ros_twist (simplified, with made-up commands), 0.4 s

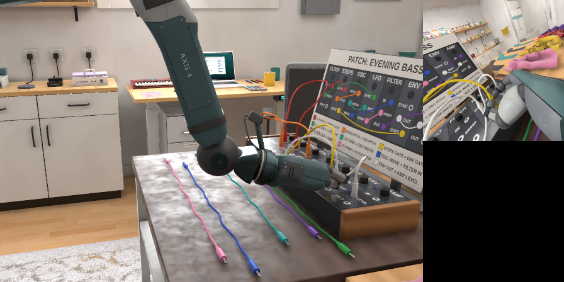R 649 -380 894, 93 5 -37, 6 -100 0, 0, tips 18 35 107, 19 55 108, 6 45 63. Camera -11 -821 1188, 61 75 -28, 77 -63 -1

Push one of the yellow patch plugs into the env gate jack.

twist: {linear: {x: -0.003, y: -0.001, z: -0.003}, angular: {x: 0.00, y: 0.00, z: 0.00}}
gripper: {position: 0.000}
thumb: {thumb_x: 0.004, thumb_y: 0.018, thumb_z: -0.015}
index: {index_x: 0.004, index_y: -0.017, index_z: -0.017}
middle: {middle_x: 0.000, middle_y: 0.000, middle_z: 0.000}
